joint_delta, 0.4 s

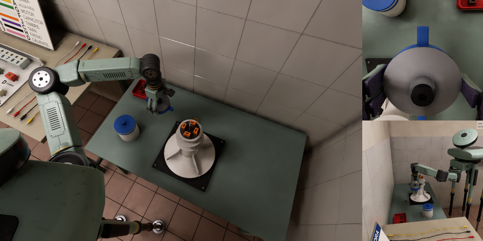R joints -34 108 82 113 71 90 29, 624 -186 247, 1 0 -100, 94 -33 1, 98. Torso joints 607. Base. Camera 129 -365 1029, 47 8 -88, 11 -99 -3

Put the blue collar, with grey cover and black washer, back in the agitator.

R577545396455420590422492 B500500500
